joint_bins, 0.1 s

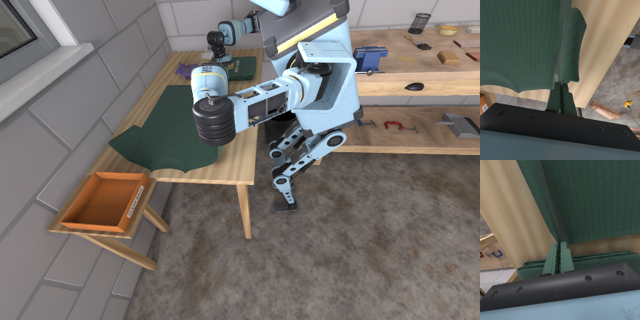R joints 79 70 -60 122 -96 97 -33, 377 -339 874, -14 1 -99, 98 -13 -14, 5. L joints 122 39 -98 128 -91 93 -9, 380 170 932, 2 17 -99, -99 13 0, 4. Torso joints 414. Base. Camera 256 821 1481, 6 -63 -77, -100 1 -8

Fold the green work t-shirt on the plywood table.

130 125 129 123 131 131 126 15 129 128 131 119 131 128 120 15 128 128 128 128
